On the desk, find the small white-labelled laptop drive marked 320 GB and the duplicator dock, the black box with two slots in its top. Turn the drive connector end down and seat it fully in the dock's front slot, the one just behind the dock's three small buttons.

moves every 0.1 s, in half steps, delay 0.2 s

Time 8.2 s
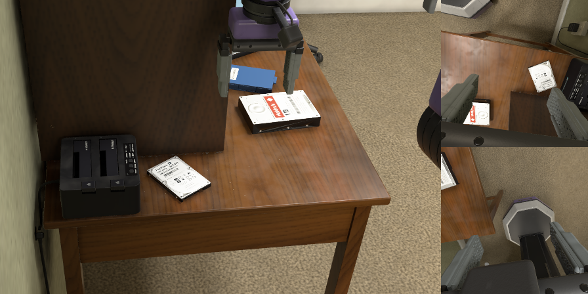C538 R611620514500600500599500517094e690568485 L522637465500600500401500483094e589545430

hold
L500500500500502500500
L495504497498508500500
L487512494496520501500
L478522490494536503500
L467532488493552503500
L459542485491568504500e437498491
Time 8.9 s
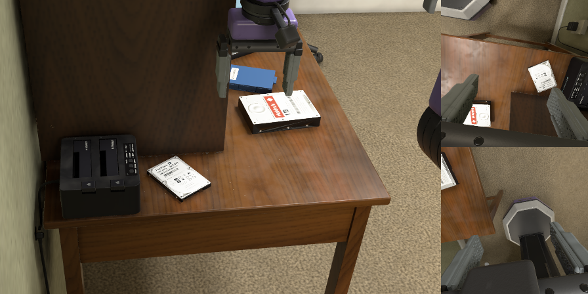C538 R611620514500600500599500517094e690568485 L521637464500600499401500487094e587545430

L450550485491584504500
L447558488491598504500
L443566490490610502500
L442574497490618502500
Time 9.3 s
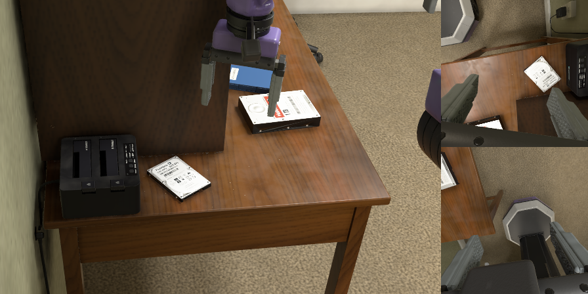C538 R611620514500600500599500517094e690568485 L514644462497600495403498525094e577545429

L444578505493624503500
L447582512495628505500
L455582521499630504500e407538483
L462582527501626506500e413544484
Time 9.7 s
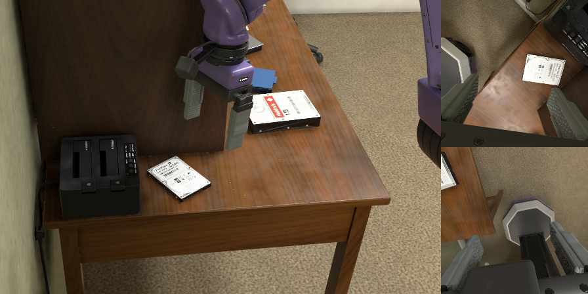C538 R611620514500600500599500517094e690568485 L504656461492599493441501581094e560548426

L471578532503620506500e419546483
L478572535505610507500e427548481
L486564533506600509500
L491554530506584509500
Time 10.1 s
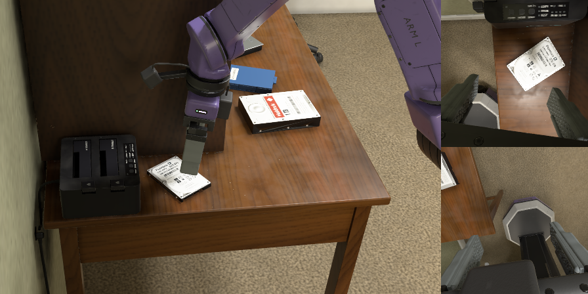C538 R611620514500600500599500517094e690568485 L497671465487599501514501599094e544555423

L495544527508568509500
L498532523507550507500
L501520514505532505500
L501508508502516502500
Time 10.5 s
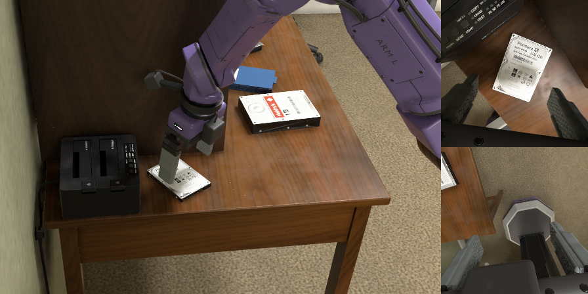C538 R611620514500600500599500517094e690569485 L495681471486598511563500578094e534563420

hold
hold
hold
L498510498500500500488
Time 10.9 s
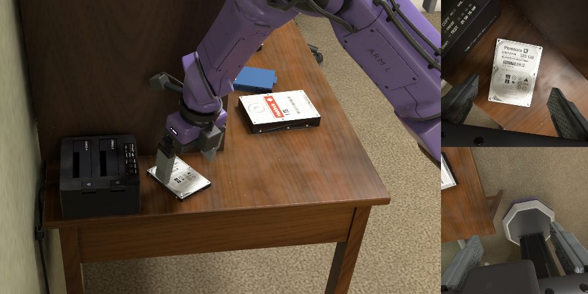C538 R611620514500600500599500517094e690569485 L495684473486598515574500568094e531565419

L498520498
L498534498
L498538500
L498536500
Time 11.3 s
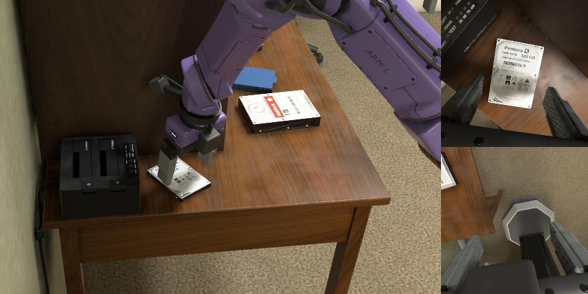C538 R611620514500600500599500517094e690569485 L495686473486598515574500568082e530566419

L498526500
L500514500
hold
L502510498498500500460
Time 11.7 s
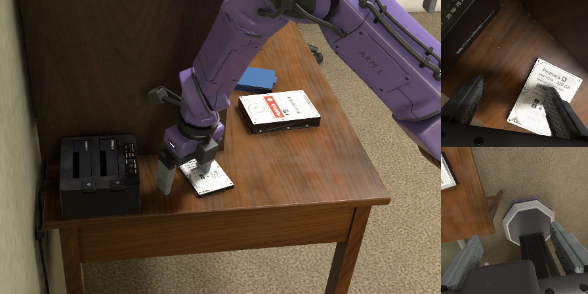C538 R611620514500600500599500517094e690568485 L494691473486598516574499568082e528569422

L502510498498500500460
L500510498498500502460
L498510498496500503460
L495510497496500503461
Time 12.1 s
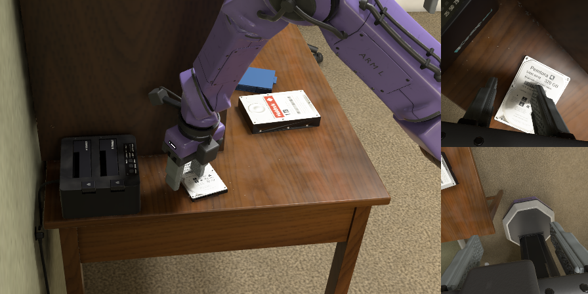C538 R611620514500600500599500517094e690568485 L495691473487598517574498568038e528569422

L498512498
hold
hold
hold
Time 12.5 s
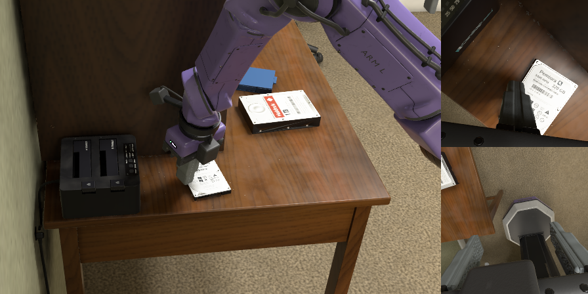C538 R611620514500600500599500517094e690569485 L495691473486598515574500568000e528569423

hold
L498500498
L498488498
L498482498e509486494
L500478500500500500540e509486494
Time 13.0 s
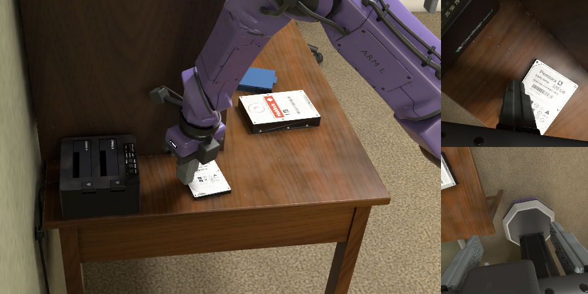C538 R611620514500600500599500517094e690569485 L495691473486598515574500568000e529569423

L507480503502506502540
L513482506505514503540
L520482510509526504540
L529480511511534506540
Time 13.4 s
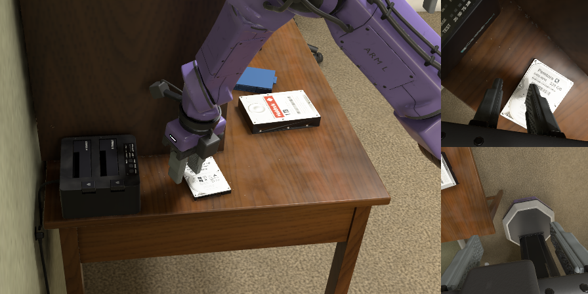C538 R611620514500600500599500517094e689568485 L495687473486598516575500566042e530567422

L533484512514540508523e510486480
L535494512512540508500e513486493
L529502513510534508500
L523506512507526507500
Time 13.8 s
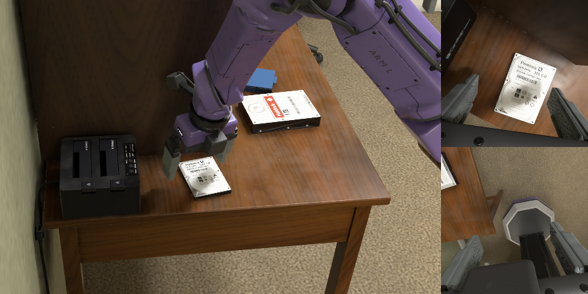C538 R611620514500600500599500517094e690568485 L500684475486596526587499550094e531565417

L514506508
hold
hold
hold
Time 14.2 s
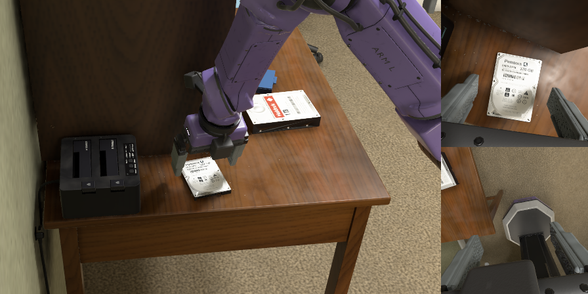C538 R611620514500600500599500517094e690568485 L503685477487594531593501537094e532564417

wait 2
L500506500502502500488
L500514498
L500526498
L500534498e482520514
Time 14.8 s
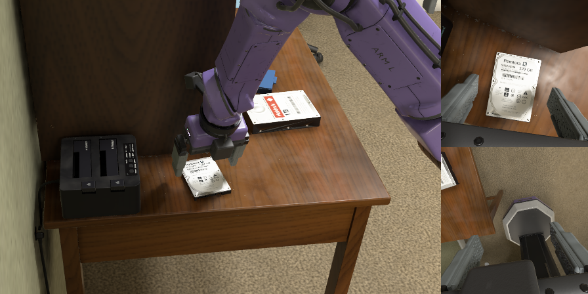C538 R611620514500600500599500517094e690568485 L503685477487594532593501537087e532564417

L502532500e482520512
L502524500500500498500e487516508
L500512500e495508507
L500506500e499504504
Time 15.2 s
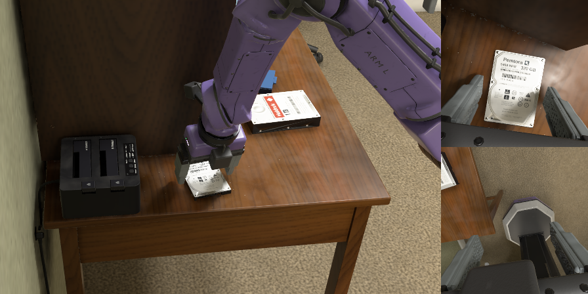C538 R611620514500600500599500517094e690568485 L503690476487594532593500536082e529567419

Le498502500
L500500500500500500460
L500500500500500500460
L500500500500500500460
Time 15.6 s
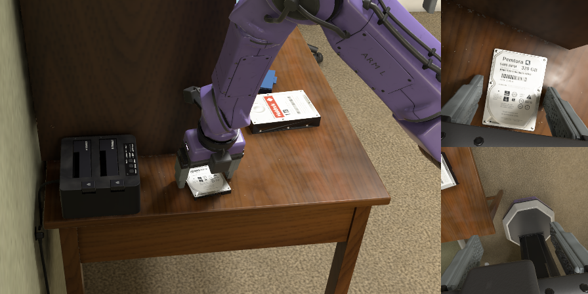C538 R611620514500600500599500517094e690569485 L503692476488594532593500536082e528568420

L500498500500500500490
L500498500500500500490
L500498500500500500490
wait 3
L502500500
hold
hold
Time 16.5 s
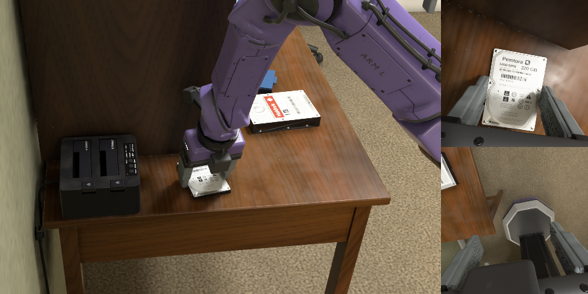C538 R611620514500600500599500517094e690568485 L503692476488594532593500536069e528568420

hold
L502494500500498500500
L504490501500492500500
L511486502500482502500
L518488501500470502500
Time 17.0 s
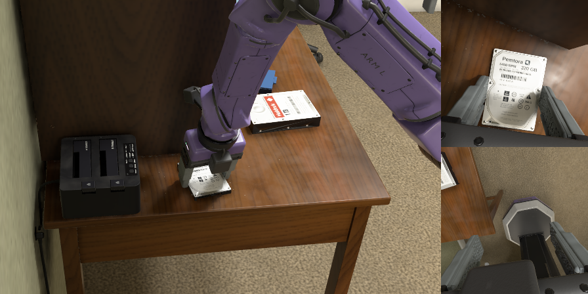C538 R611620514500600500599500517094e690568485 L504692476488594532593500537069e528568420

L525492501500462500500
L529496503500458500500
L529498503500456500500e579482595
L529500501500456500500e582488590
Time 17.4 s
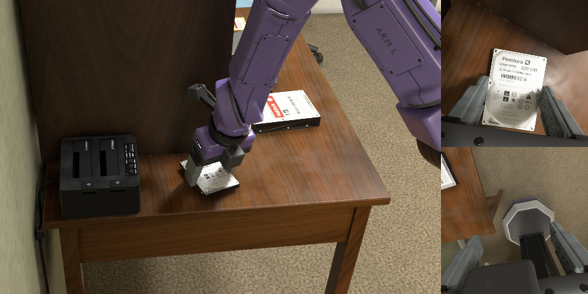C538 R611620514500600500599500517094e690568485 L507690477482594529585500553069e536563430

L529500501500456500500e578496579
L531500500500454500500e573500564
L531500500500454500500e569502554
L531500500498454500500
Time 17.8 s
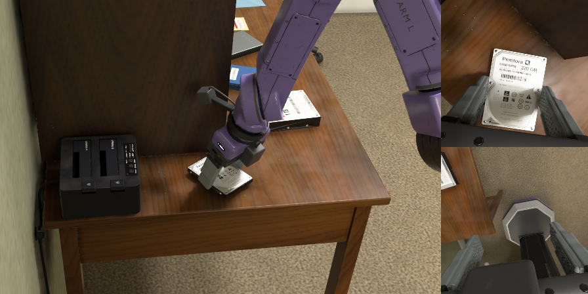C538 R611620514500600500599500517094e690568485 L511690477475594524568500574069e550561446

L531500500498456500500
L531498500500454500500
L531498500500454500500
L531498500500454500500
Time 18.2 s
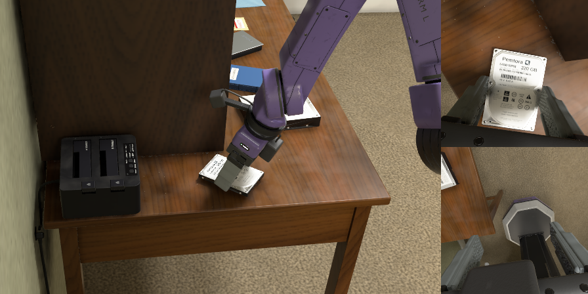C538 R611620514500600500599500517094e689568485 L517690477469594515545500589069e562561454

L531500500500456500500
L531500500500456500500
L531500500500454500500
L531500500500454500500
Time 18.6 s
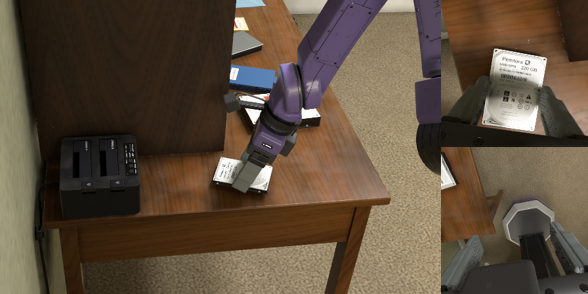C538 R611620514500600500599500517094e690568485 L522690477466594506518500598069e572562459

L529502501500458498500
L524506499500466498500
L516508501500476500500
L510512500500486500514
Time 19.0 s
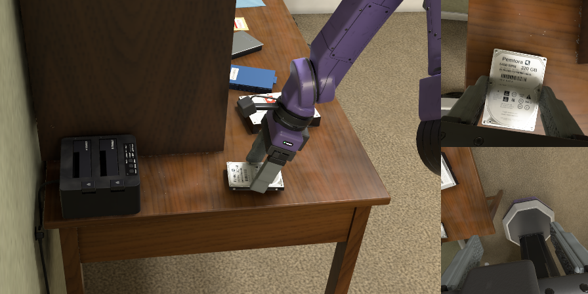C538 R611620514500600500599500517094e690568485 L527690477466594497491500600069e579563462

L504508499500494500513
hold
hold
L500500500
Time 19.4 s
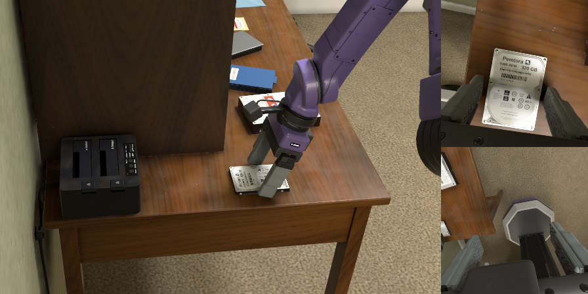C538 R611620514500600500599500517094e690568485 L529692477466594494483500598082e581565464

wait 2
L498500500501500494500
L496500499503500485500
L492500500505500475500
L489500498506502466500
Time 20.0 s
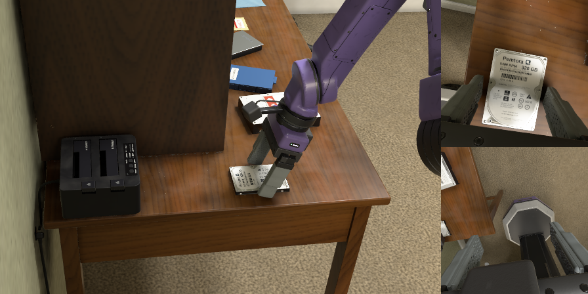C538 R611620514500600500599500517094e690569485 L529692477468595494483500598082e580565463

L489500498507502460500e366486428
L489500498506500458500
L491498498508500458500
L489498498509500460500
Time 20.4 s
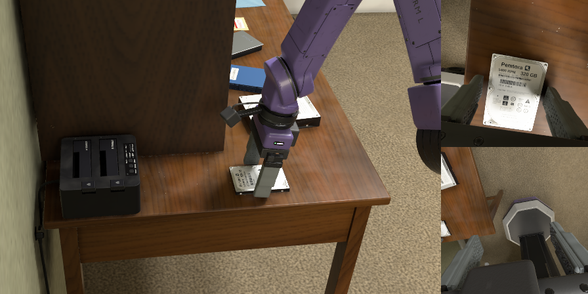C538 R611620514500600500599500517094e690568485 L527692477488599498483500599082e561561454

L489498498509500460500
L489498498506500458500
L491498498506500458500
L491498498506500458500
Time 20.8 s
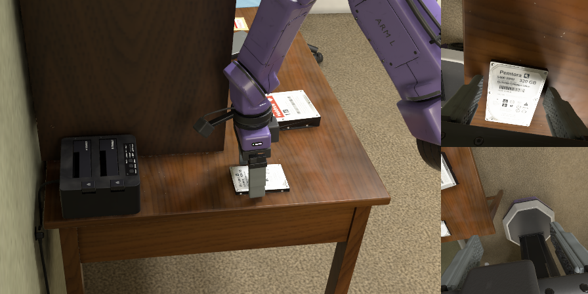C538 R611620514500600500599500517094e690568485 L525692477513599502483500599082e540564440

L489498498509500460500
L489498498507500460500
L491500498506500466500
L494500499505500473500
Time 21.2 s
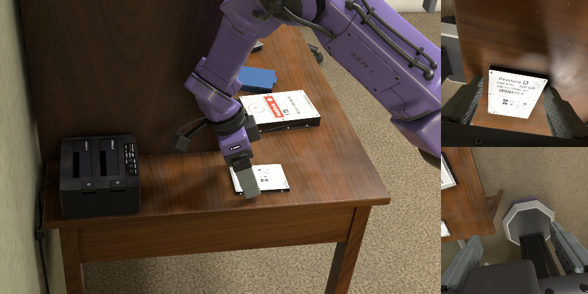C538 R611620514500600500599500517094e690568485 L524691476537593506484500599082e527573428

hold
hold
hold
L500500500500500500460
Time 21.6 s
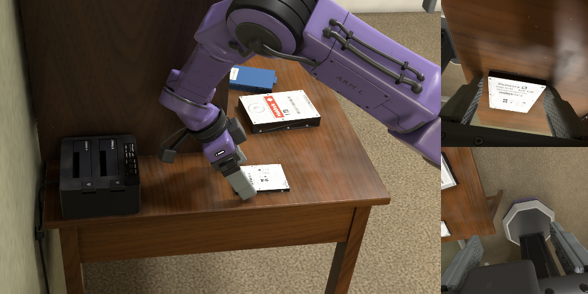C538 R610620514500600500599500517094e690568485 L522692476551586509484500599082e520581422

L500500500500500500460
L500500500500500500460
L500500500500500500490
L500500500500500500490
L500500500500500500490
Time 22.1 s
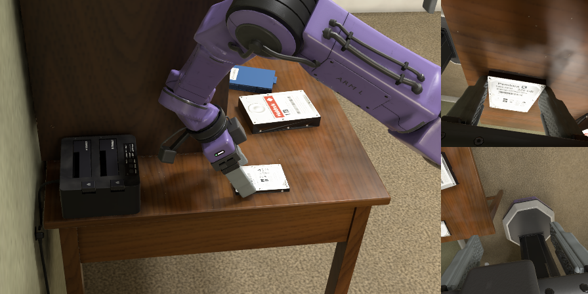C538 R611620514500600500599500517094e690568485 L522692476551586509484500599069e520581422

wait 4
L496486499498500509500
L492470500495500517500
L483446497493500530500e554422516
L475430495493500538500e579404528
L462420493492500544500e593402529
L451422491492500544500e594416525
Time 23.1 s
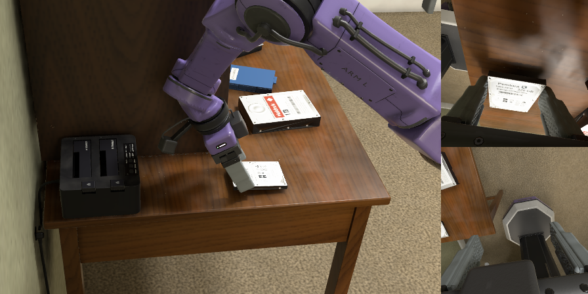C538 R610620514500600500599500517094e690568485 L521688476543590507484500599069e524575423

L441426489492500544500e587432520
L433430488492500544500e581444519
L426434487490500547500e575456522
L422438486490500547500e570466525
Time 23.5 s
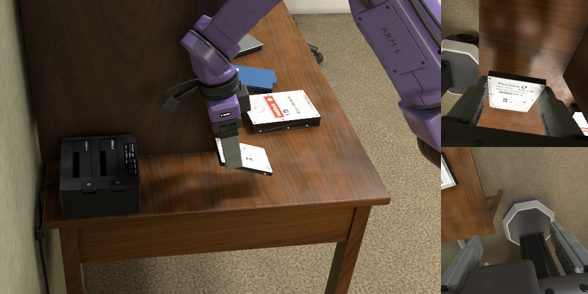C538 R611620514500600500599500517094e689569485 L513674475518598503483500599069e540559428

L420444485490500547500
L416448485492500546500
L414454486492500546500
L412460486492500546500
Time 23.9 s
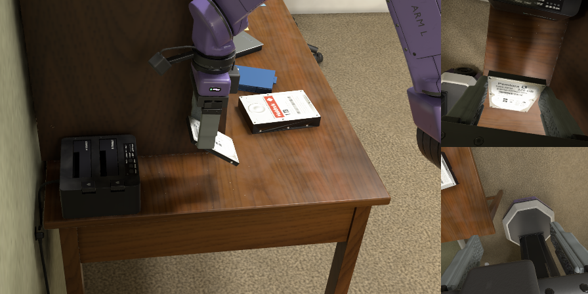C538 R611620514500600500599500517094e690568485 L500663472490599498483500599069e552553432

L413466484491500549500
L416470485491500549500
L420476485493500548500
L424482486492500546500
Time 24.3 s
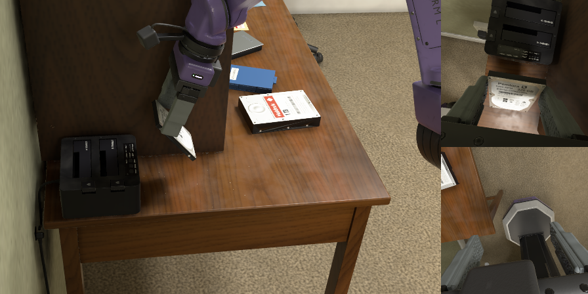C538 R611620514500600500599500517094e690568485 L485656470463593493483500599069e561552439

L430492487492500546500
L437498490490500547500
L445506490491500549500
L454510492490500547500
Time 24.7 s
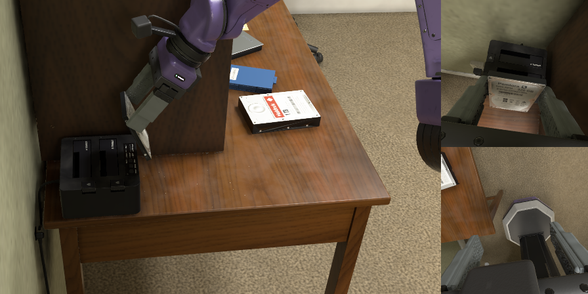C538 R611620514500600500599500517094e690568485 L471652467439578489483500599069e568558453

L468514494493500540500
L479514496495500529500
L491510496497500519500
hold
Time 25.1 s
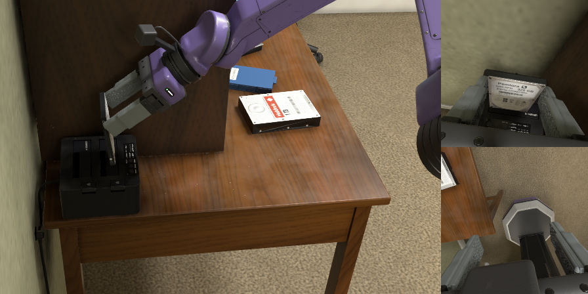C538 R611620514500600500599500517094e690568485 L462653466420558486483500599069e577576472

hold
hold
L500500500
hold
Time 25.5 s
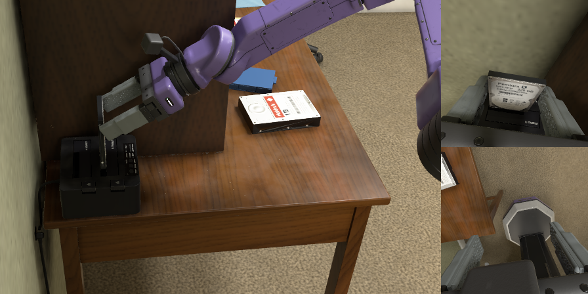C538 R611620514500600500599500517094e690568485 L461655466416552485483500599069e581585477

L500504498
L501508496
L501512496
L502512498
L502512500
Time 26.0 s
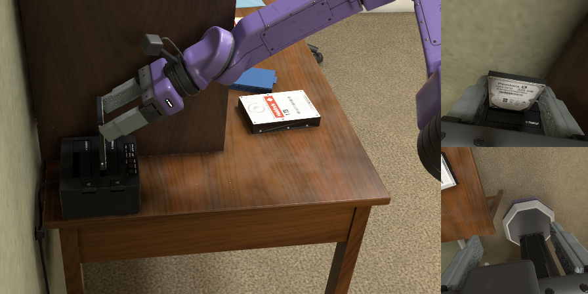C538 R611620514500600500599500517094e690568485 L461655465416552485483500599069e581586477

L502512500
L500512500
L500512500
hold
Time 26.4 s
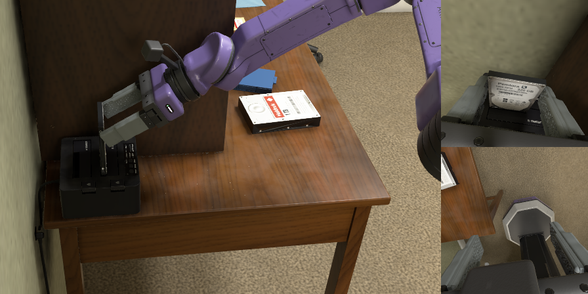C538 R611620514500600500599500517094e690568485 L461658465416552485483500599069e581588478

hold
hold
L502500500
hold
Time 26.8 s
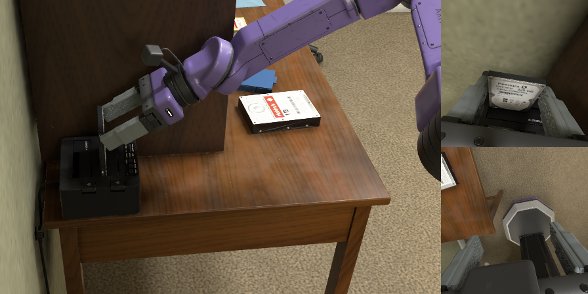C538 R611620514500600500599500517094e690568485 L461659465416552485483500599069e580590479

hold
hold
hold
L502498500
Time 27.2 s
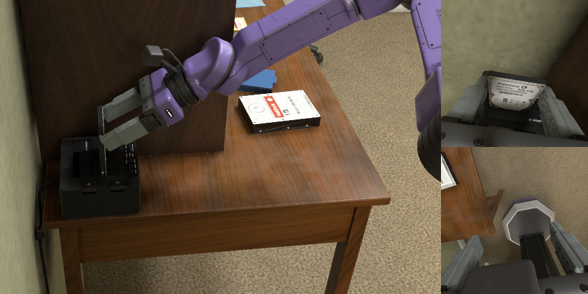C538 R611620514500600500599500517094e690568485 L461660465415551485483500599069e580590479

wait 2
L502508498
L502520498
L502530498
L500532500
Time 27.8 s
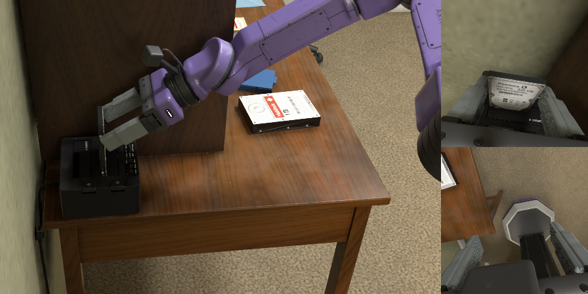C538 R611620514500600500599500517094e690568485 L461660465415551485483500599069e580590479

L500530500
L502528500
L502524500
L502522500
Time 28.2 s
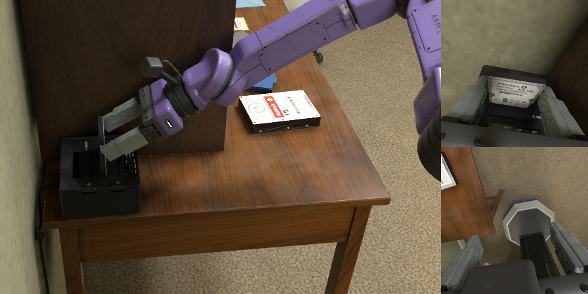C538 R611620514500600500599500517094e690568485 L461665465416552485483500598069e580595480

L500526500
L498528500499500494500
L498526498500500492500
L495524497
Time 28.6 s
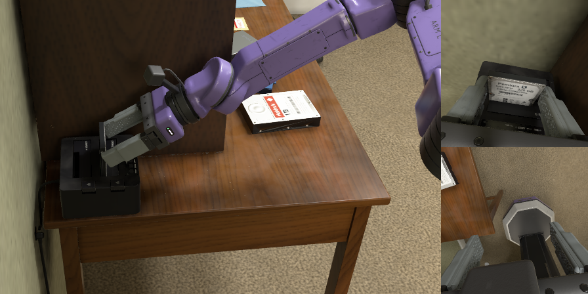C538 R611620514500600500599500517094e690568485 L461668465415550485483500599069e581599482

L495524497502500489500
hold
L493524497500500488500
hold
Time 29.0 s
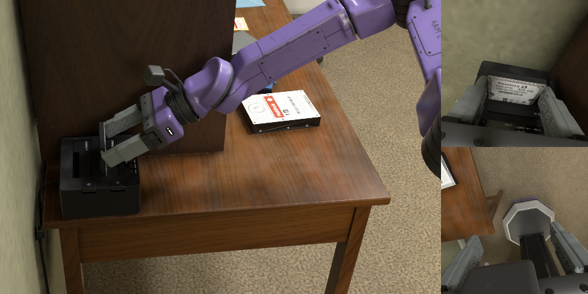C538 R612620514500600500599500517094e690568485 L461668465415551486483499599069e579599481

L495524497500500490500
hold
hold
hold
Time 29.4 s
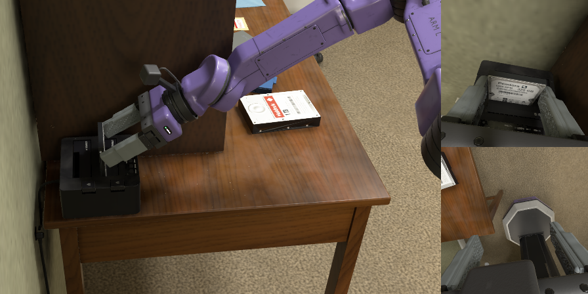C538 R612620514500600500599500517094e690568485 L461668465416553486483499599069e578596481

L500514498500500498500
L502506498498500502514
L502504498498500502513
hold
L502496500
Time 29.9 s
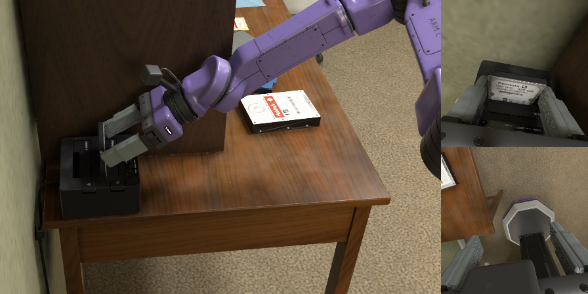C538 R611620514500600500599500517094e690568485 L461668465416552486483500599077e579598481

L504494499500500500512
L506484501
L509468502
L513436504
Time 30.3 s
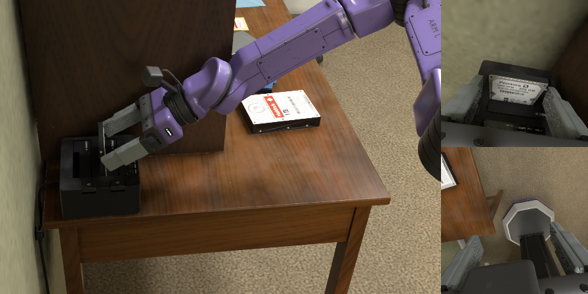C538 R611620514500600500599500517094e690568485 L461668465415551486483500599093e580598481

L519406503
L521384502
L518380501
L513398502
